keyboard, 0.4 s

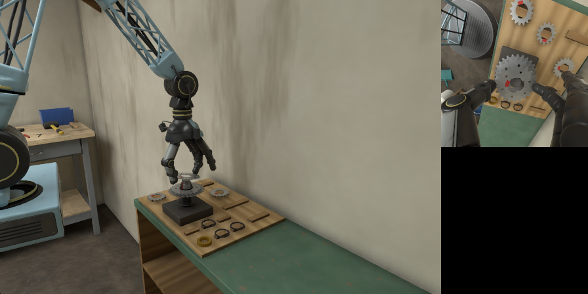R -118 347 918, 0 100 -1, 63 1 78, 72, tips 0 -49 176, 30 100 174, 0 46 176, -30 101 173. Camera 505, 0 28 96, 100 2 0

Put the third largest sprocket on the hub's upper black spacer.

> a3 f1 w1 x15
